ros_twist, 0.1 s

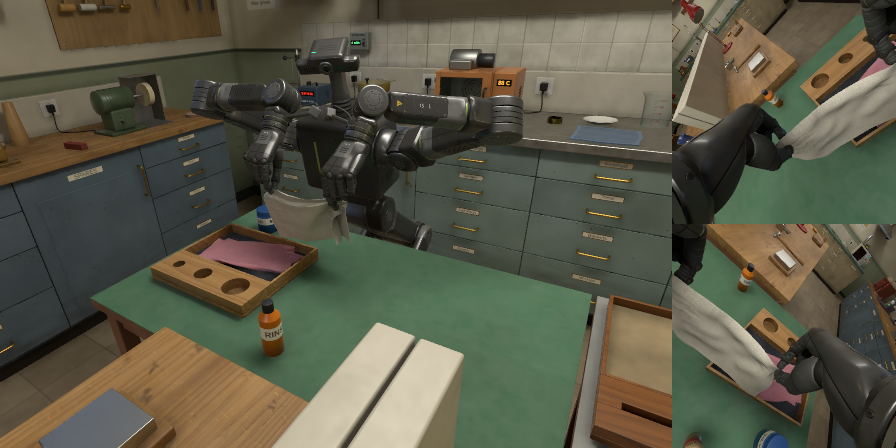R 473 62 186, -1 0 -100, 99 10 -1, 0, tips 16 39 123, 17 54 124, 6 45 63, -10 43 56, -22 42 51. L 471 258 185, -1 1 -100, -100 9 1, 0, tips 16 -40 123, 18 -55 124, 7 -45 63, -10 -43 56, -22 -42 51. Base. Camera 1165 741 556, -73 -52 -45, -56 83 -5

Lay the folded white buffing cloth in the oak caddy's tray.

right_twist: {linear: {x: 0.000, y: -0.236, z: -0.007}, angular: {x: 0.00, y: 0.00, z: 0.00}}
right_gripper: {position: 0.000}
right_thumb: {thumb_x: 0.001, thumb_y: 0.013, thumb_z: -0.006}
right_index: {index_x: 0.000, index_y: 0.000, index_z: 0.000}
right_middle: {middle_x: 0.000, middle_y: 0.000, middle_z: 0.000}
right_ring: {ring_x: 0.000, ring_y: 0.000, ring_z: 0.000}
right_little: {little_x: 0.000, little_y: 0.000, little_z: 0.000}
left_twist: {linear: {x: -0.006, y: -0.225, z: -0.006}, angular: {x: 0.00, y: 0.00, z: 0.00}}
left_gripper: {position: 0.000}
left_thumb: {thumb_x: 0.000, thumb_y: 0.000, thumb_z: 0.000}
left_index: {index_x: 0.000, index_y: 0.000, index_z: 0.000}
left_middle: {middle_x: 0.000, middle_y: 0.000, middle_z: 0.000}
left_ring: {ring_x: 0.000, ring_y: 0.000, ring_z: 0.000}
left_little: {little_x: 0.000, little_y: 0.000, little_z: 0.000}
cmd_vel: {linear: {x: 0.000, y: 0.000}, angular: {z: 0.00}}
